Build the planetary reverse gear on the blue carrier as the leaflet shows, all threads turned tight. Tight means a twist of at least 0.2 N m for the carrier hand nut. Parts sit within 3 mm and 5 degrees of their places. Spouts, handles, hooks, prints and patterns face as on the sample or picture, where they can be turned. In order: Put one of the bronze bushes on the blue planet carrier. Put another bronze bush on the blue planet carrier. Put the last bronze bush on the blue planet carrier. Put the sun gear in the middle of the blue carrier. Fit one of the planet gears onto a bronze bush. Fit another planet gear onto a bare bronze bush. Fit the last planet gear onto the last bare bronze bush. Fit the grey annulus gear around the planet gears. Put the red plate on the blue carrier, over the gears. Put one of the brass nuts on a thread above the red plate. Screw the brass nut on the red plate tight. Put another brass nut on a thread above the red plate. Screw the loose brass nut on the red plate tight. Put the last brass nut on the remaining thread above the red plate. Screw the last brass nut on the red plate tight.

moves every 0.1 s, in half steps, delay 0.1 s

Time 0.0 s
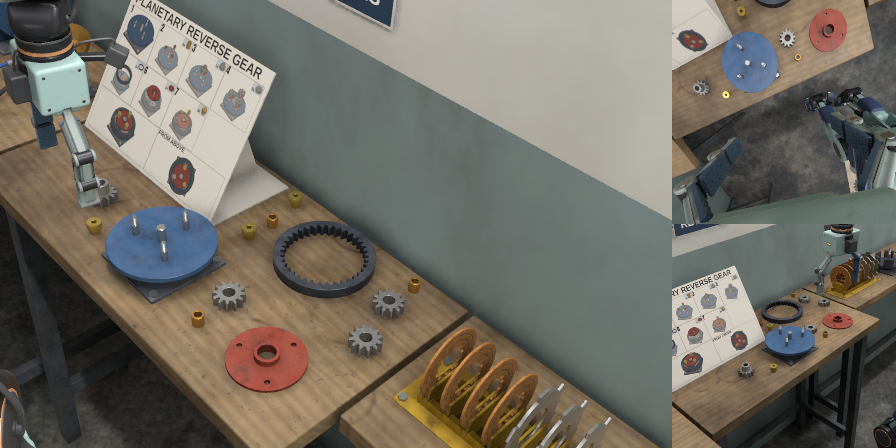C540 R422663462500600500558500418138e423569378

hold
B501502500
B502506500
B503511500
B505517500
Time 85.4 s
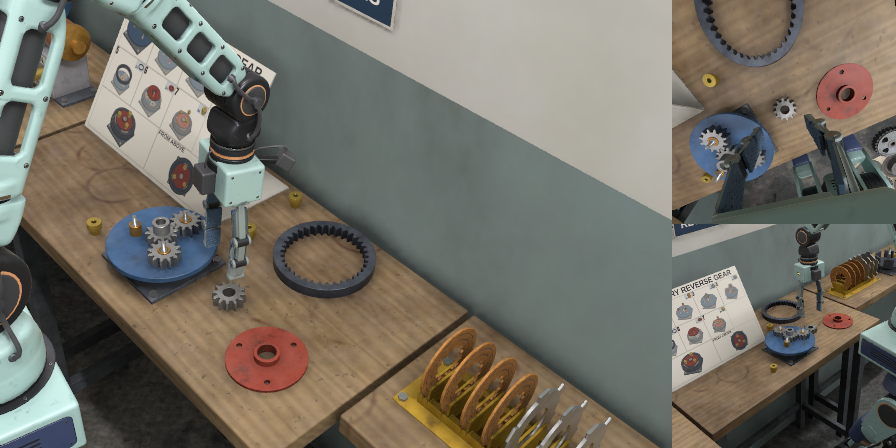C540 R473712478491599497535500406072e439578438

R501536498500520500500
R499522502501506498500
hold
hold
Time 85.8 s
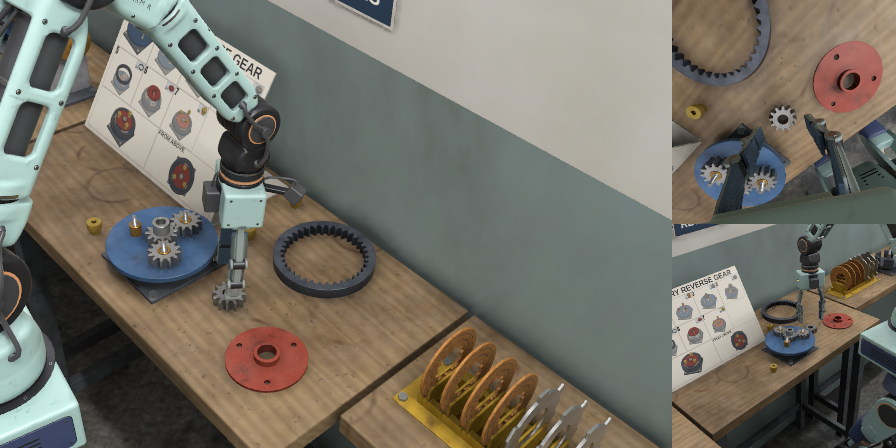C540 R474718478490599497526500403072e441580441

hold
R500500500
R500502500
R502508501
R502518501500502500500
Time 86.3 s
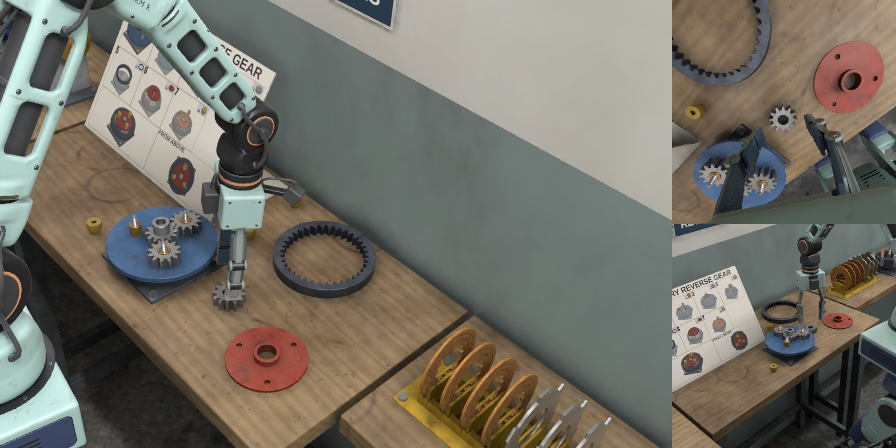C540 R474718478491600498526500404072e441580442

R500528503
R500534503500502500500
R502530501
R500524500
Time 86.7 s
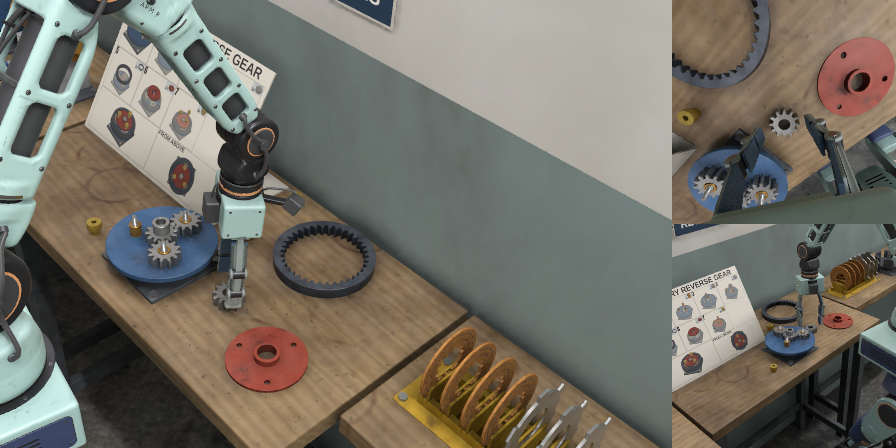C540 R474724478490600497525500403072e444583445

R500516500
R500510500
R500504500
hold
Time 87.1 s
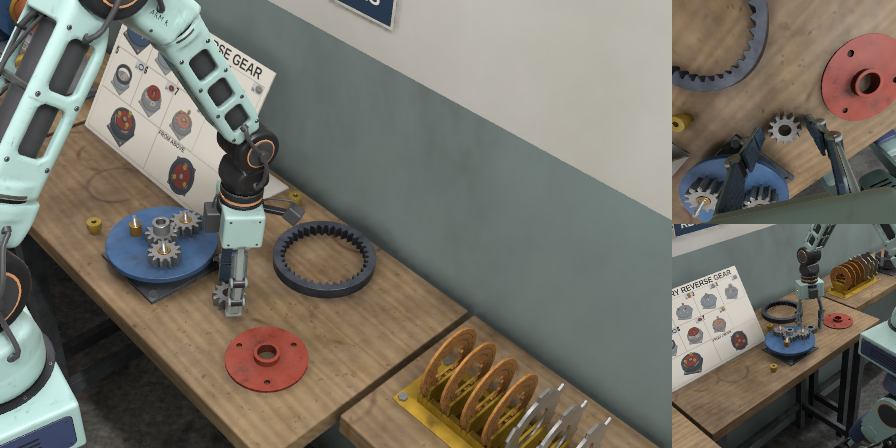C540 R474728478491600498525500403072e446585446

R500500500500500500471
hold
hold
hold
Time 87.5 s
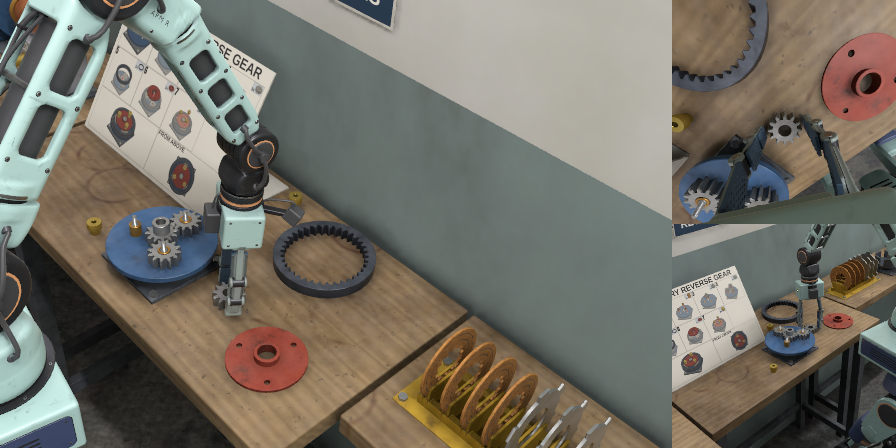C540 R474728478490600498525500403053e446585446

hold
hold
hold
R500490500
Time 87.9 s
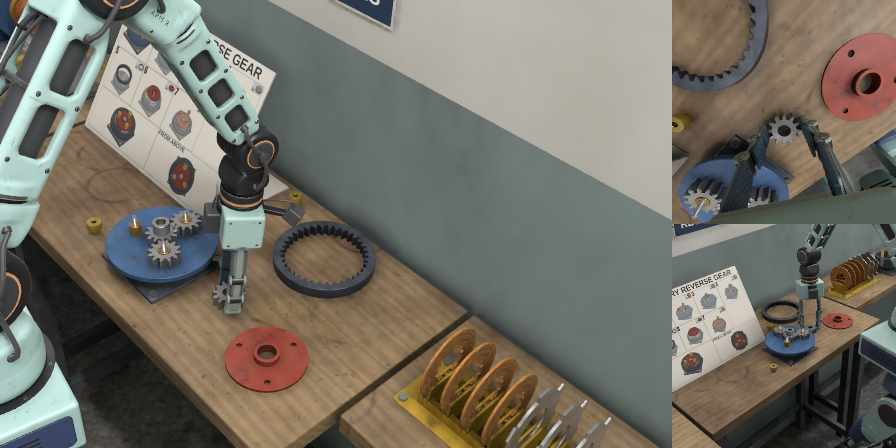C540 R474728478491600498525500403052e446585446

R500478500
R500456500
R496436502500502500500
R486420509500512500500
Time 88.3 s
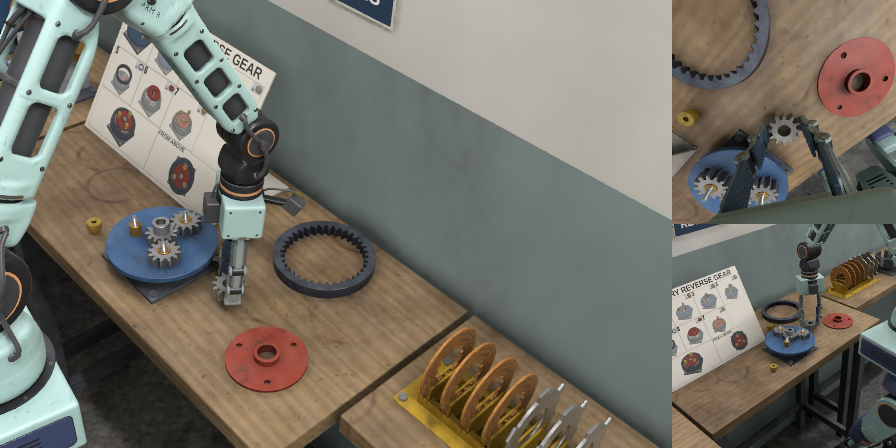C540 R474719479491600498524500403052e441580442

R470416517500520500500
R449432529499524502500
R430450541499528502500
R419470549500530500500
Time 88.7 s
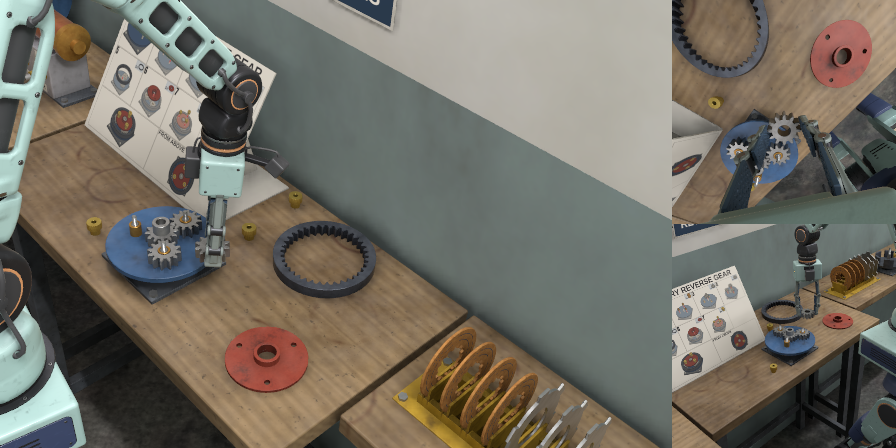C540 R463704485490600499506500400052e430574435

R414486553500530500500
R415496551500530500500
R416498550500528503500
R425500544502524501500
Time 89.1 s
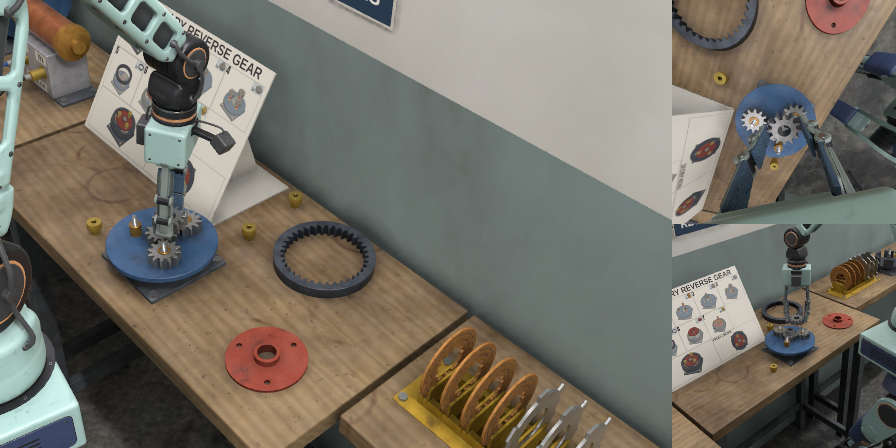C540 R444702496491600501484500401052e423573437

R436502540502520501500
R450506530502514501500
R465512521
R482514511500502500500
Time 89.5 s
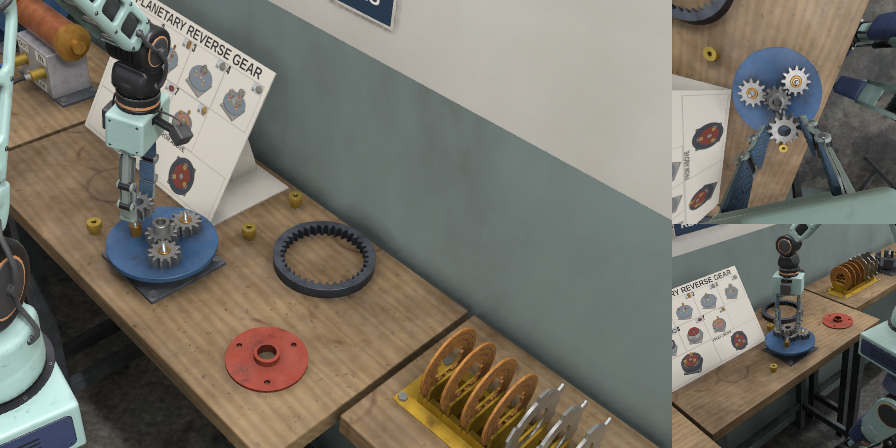C540 R433704502491600503474500404052e419574440

R494512505
R499506502
hold
hold
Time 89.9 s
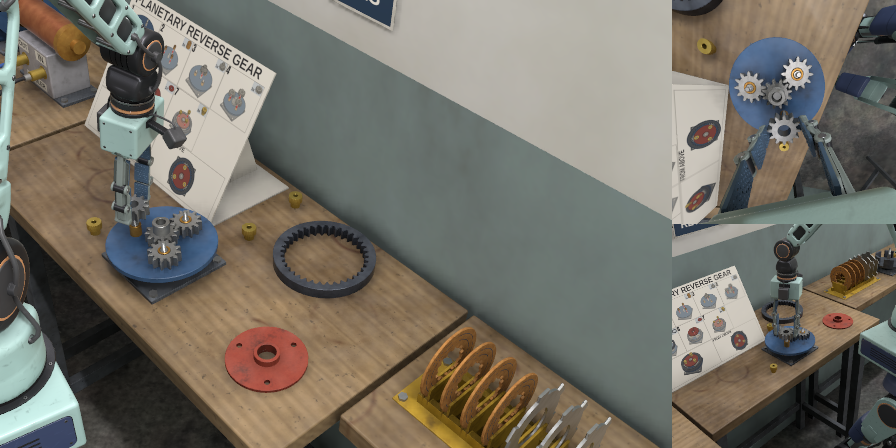C540 R432706503491600503473500404052e419575441

R501500498
R501502498
R502506497
R501508498
R501510498
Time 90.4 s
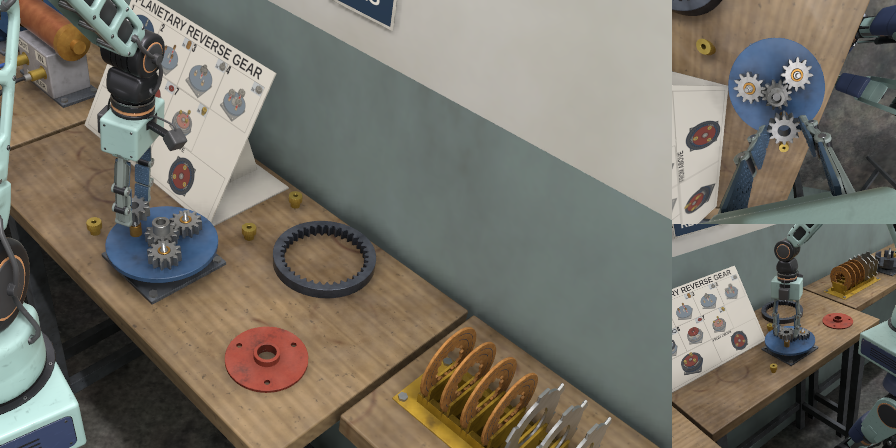C540 R432707503491600503473500404052e419575442

R500510500
R500510500
R500508500
R500508500
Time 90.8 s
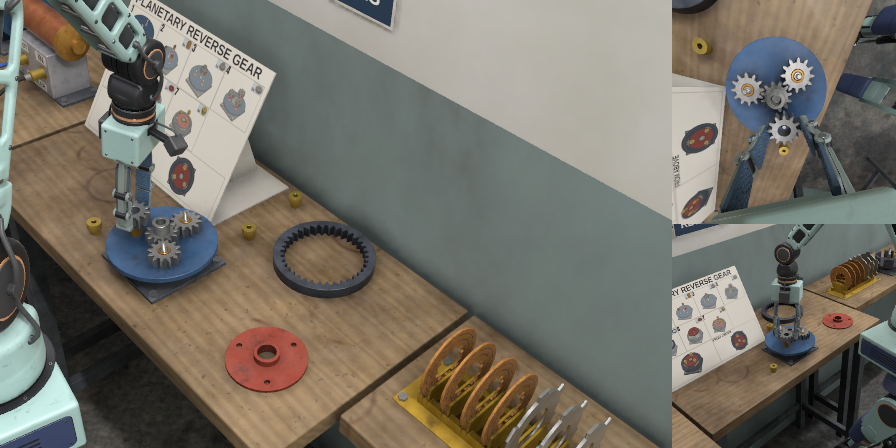C540 R432709503491600502473500404052e420576444

R500508500
R501506498
R501504498
R500504500
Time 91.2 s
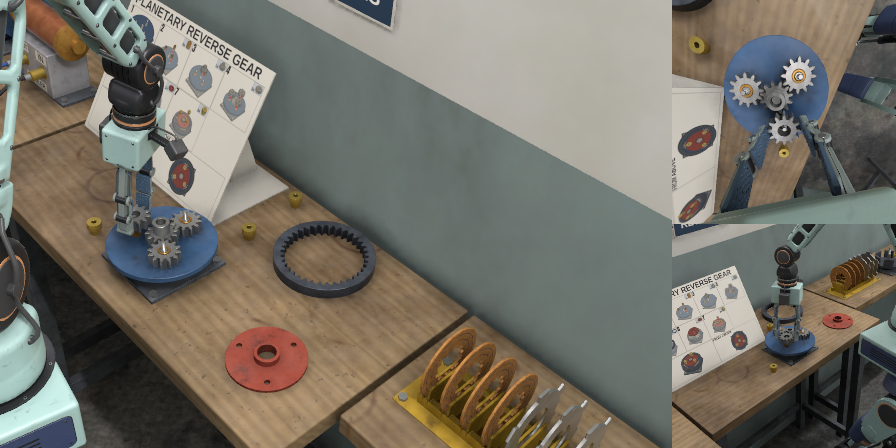C540 R432711503491600503473500404052e420576445

R500508500
R500508500
R500508500
R500508500
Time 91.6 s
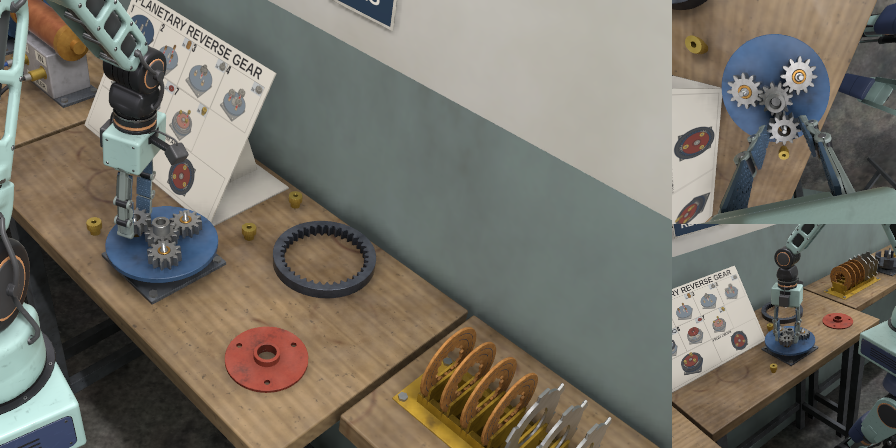C540 R432713503491600503473500404052e421577446

R500510500
R500510500
R500510500
R500508500
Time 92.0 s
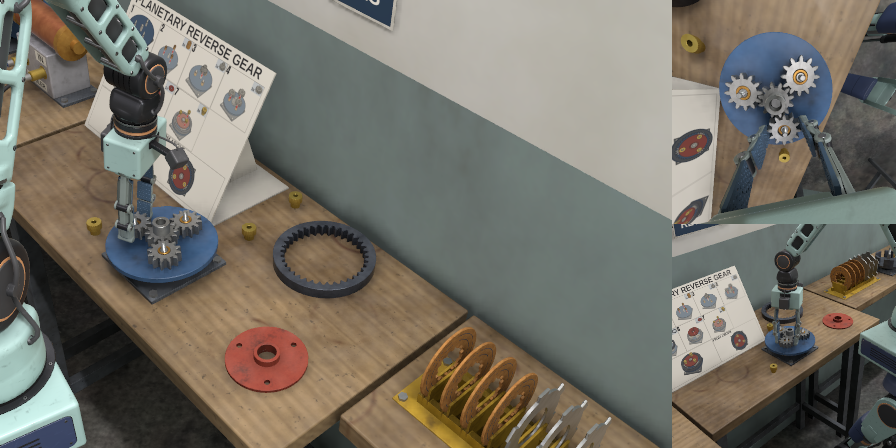C540 R432715503491600502473500404052e421578448

R500506500
hold
R500502500
hold
hold
R500498500
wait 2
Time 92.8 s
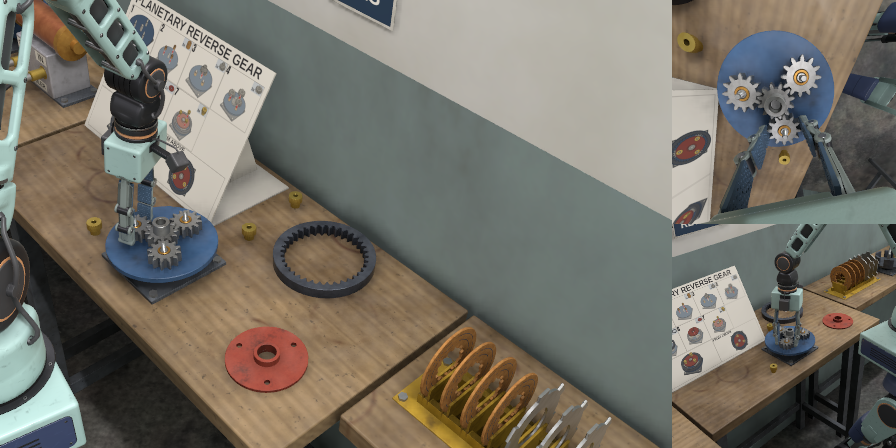C540 R432716503491600503473500404052e421578448

hold
R500500500500500500513
hold
hold
hold
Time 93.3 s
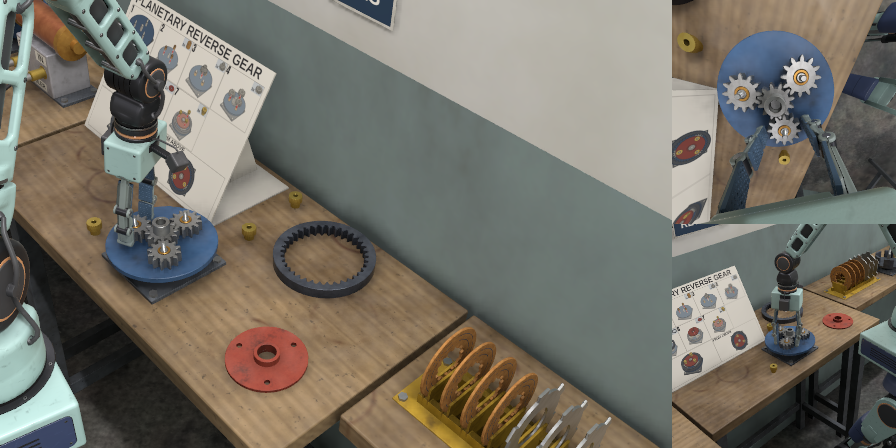C540 R432716503491600503473500404066e421578448

R500496500
R500488500
R500472500
R503452500500498500500
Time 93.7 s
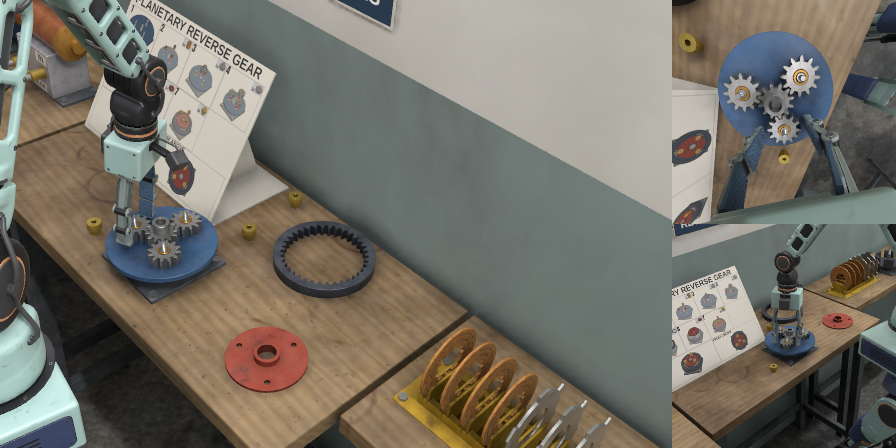C540 R432714503491600503473500404066e421577446

R517444497500496500472
R545454496500492500500
R572472496500482500500
R591490495498468499500
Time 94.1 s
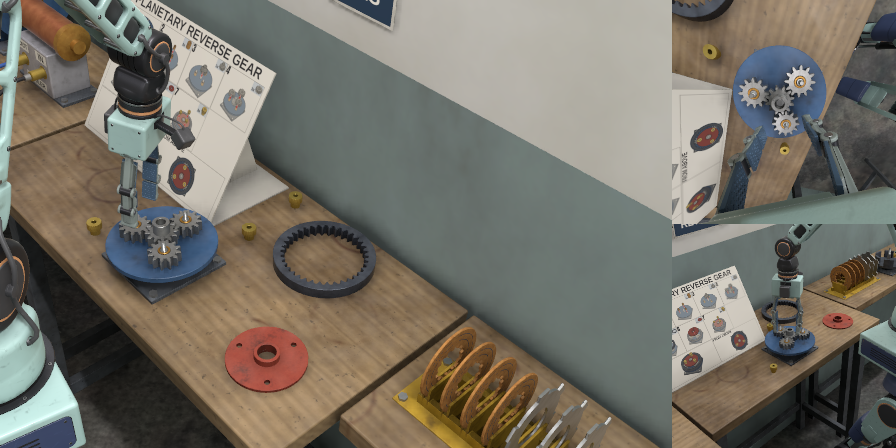C540 R439704502491600503479501402054e422575440

R599498494500458497500
R604500494500452497500
R606500494500450497500
R606502494501450496500
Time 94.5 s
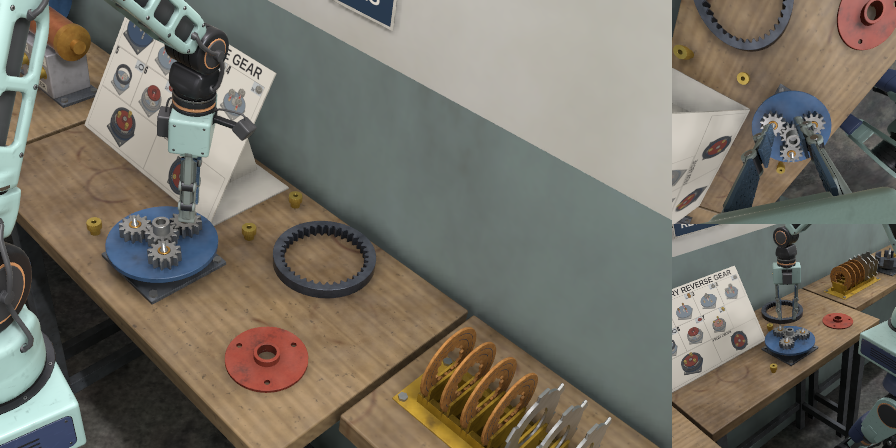C540 R464703501492600499515500401038e432578444

R604502494501452496500
R602500493501452496500
R602500493502452494500
R602500493504452495500
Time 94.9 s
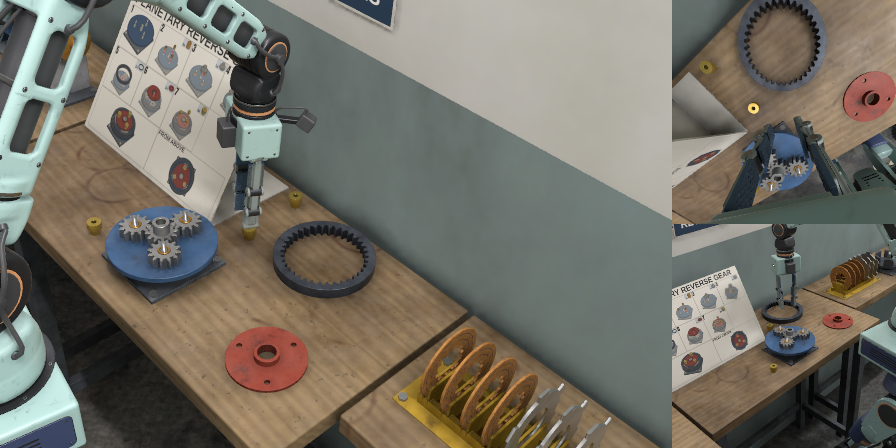C540 R484703500495600498546500411038e444583446

R604500494502452497500
R605500493502452497500
R604504494502450497500
R601510495502452497500
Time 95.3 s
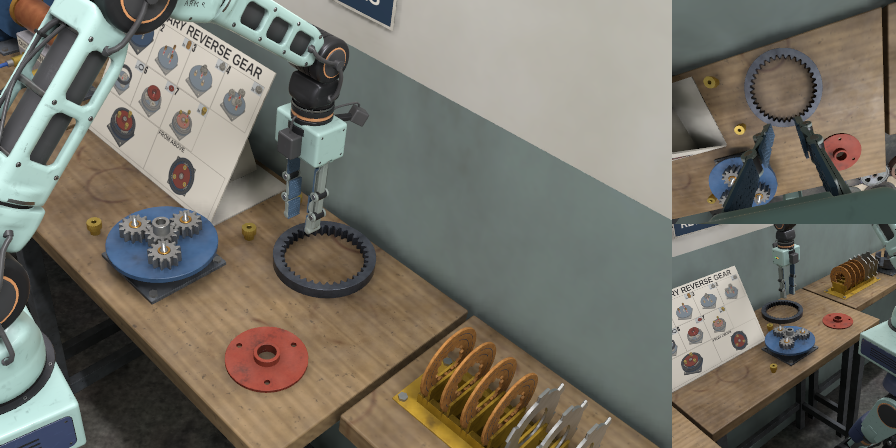C540 R507703499498600498575500434038e456590446

R598522495502454497500
R584538495504462498500
R562548496504472498500
R536552499502484497500
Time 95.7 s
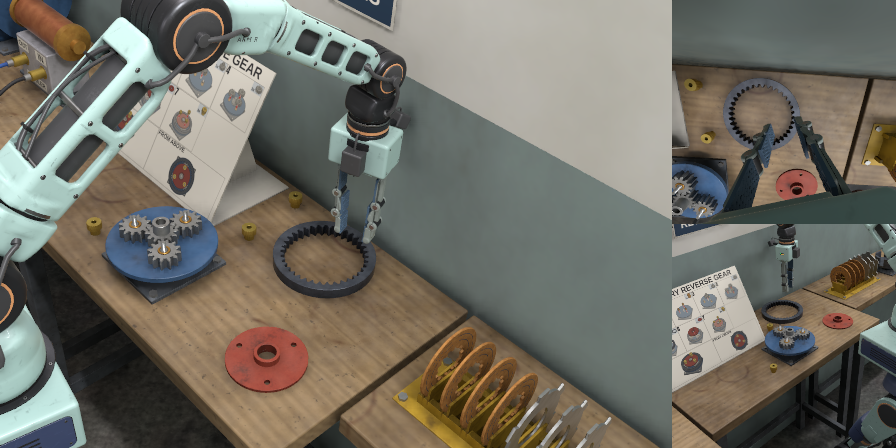C540 R526709497499600499592501460038e469601446

R516546502501492498500
R504532501
R501518498
hold
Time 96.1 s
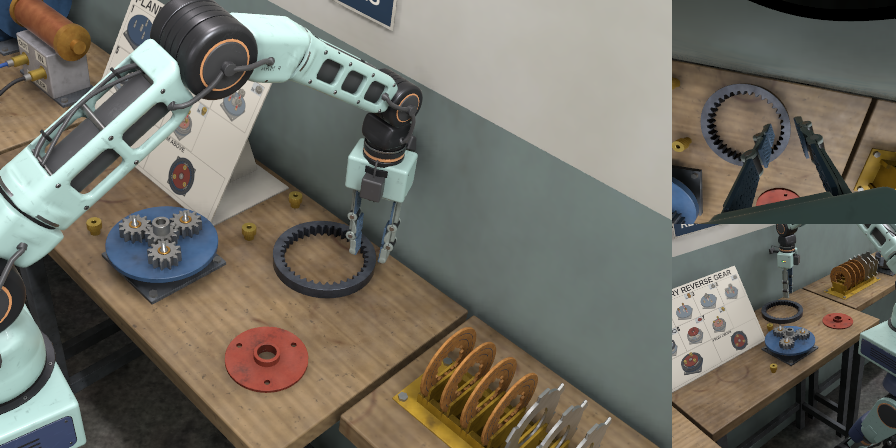C540 R530718498499600500594501466038e472606447

hold
hold
R499510502
R500520503
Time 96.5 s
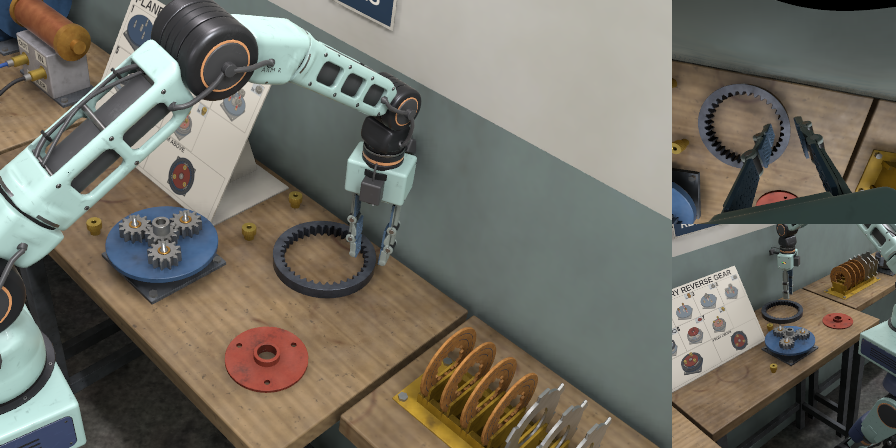C540 R530718498500600500594500465038e472606447

R500532503500502500500
R502536501
R500532500
R500526500
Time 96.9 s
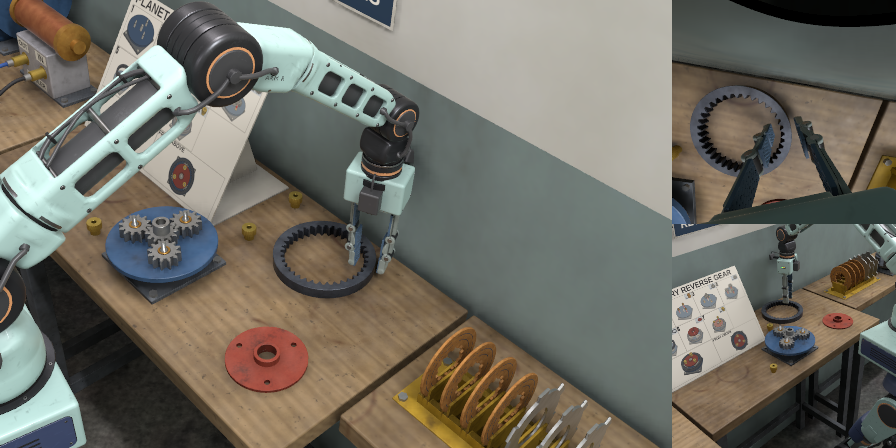C540 R530726498500600500593500465038e474610449

R500518500
R500510500
hold
R500502500
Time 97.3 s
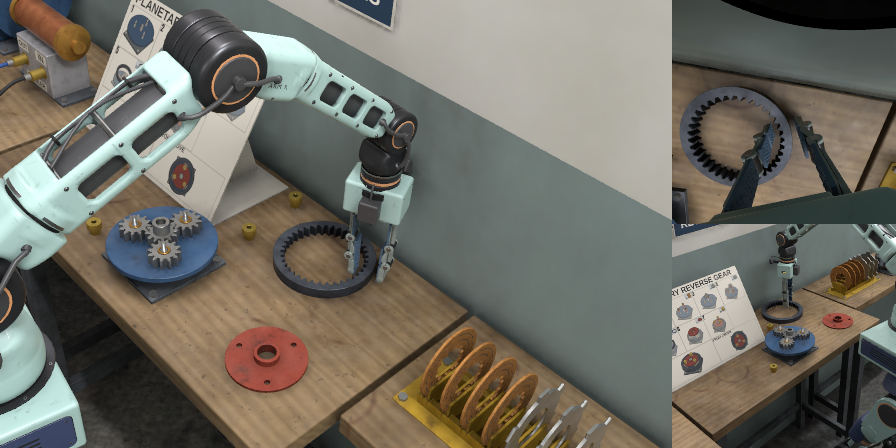C540 R530729498500600500593500465038e474611449

R500500500500500500472
hold
R500500500
hold
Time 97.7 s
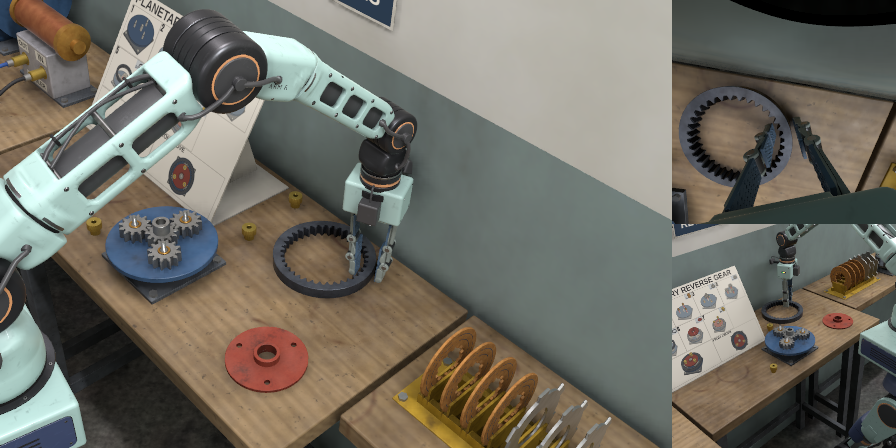C540 R530729498500600500593500465021e474611449

hold
hold
hold
R499494502498500496500
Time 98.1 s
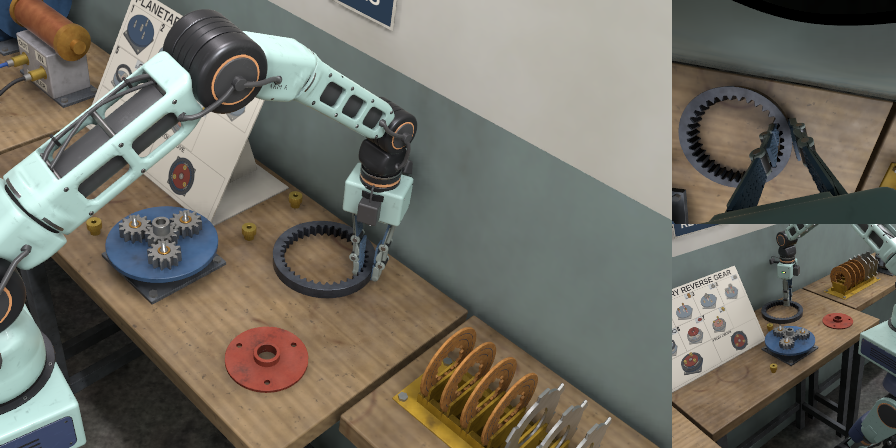C540 R530729498500600500593500464019e474611449

R497486500497500490500
R495472504495500484500
R492460504491500478500
R488454506489500474500
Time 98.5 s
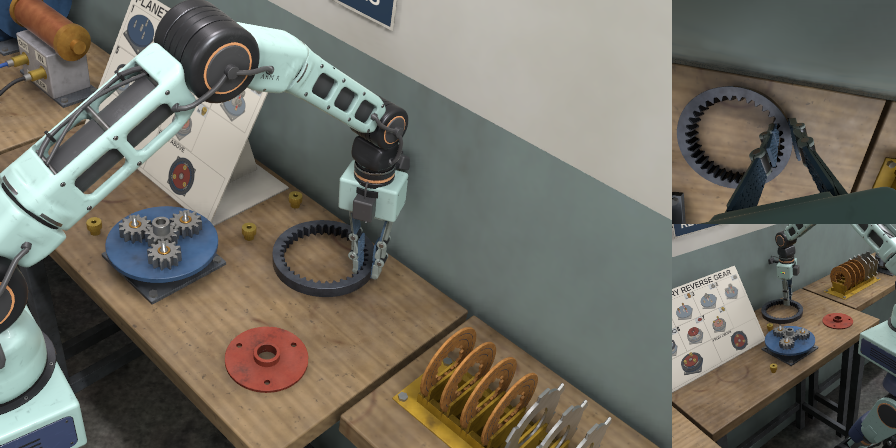C540 R529726498508600497593491464019e467605452

R485450507489500472500
R481448509488498469500
R478448509488498469500
R476450509487500470500
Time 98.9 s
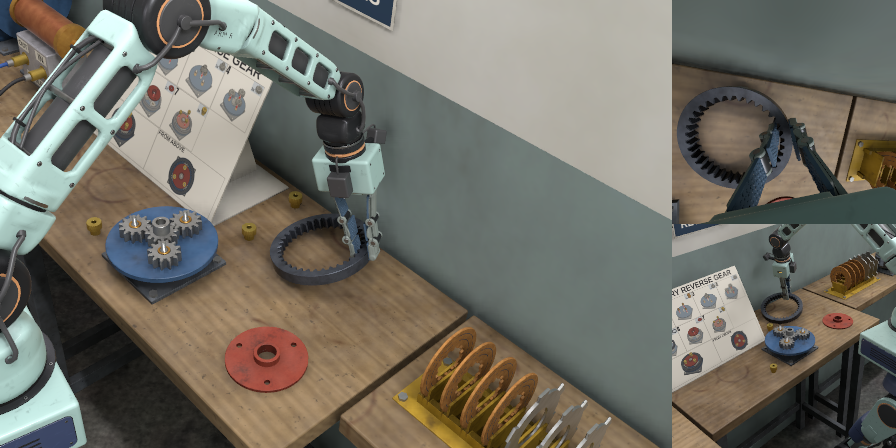C540 R526716499531595489588468466019e451597459

R474454511487500470500
R470456513487500470500
R468456513487500468500
R467460515488500469500
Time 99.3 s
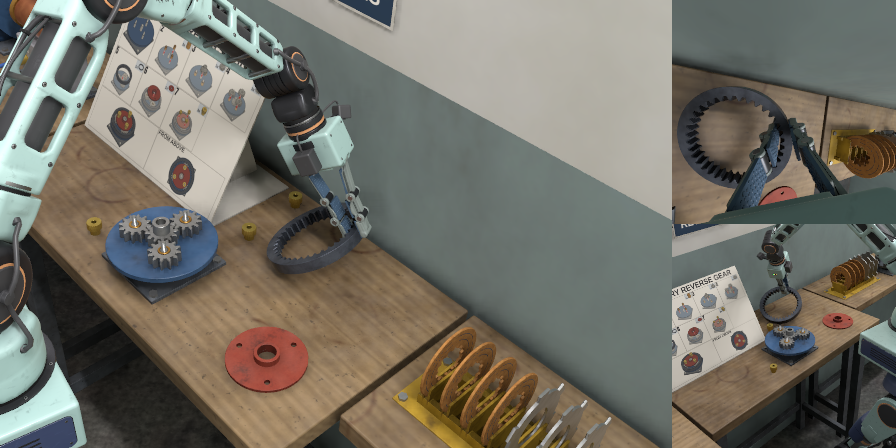C540 R520707501551583480578445470019e433595466

R465462514487500470500
R462464514487500470500
R461468516487500470500
R460470517487500470500
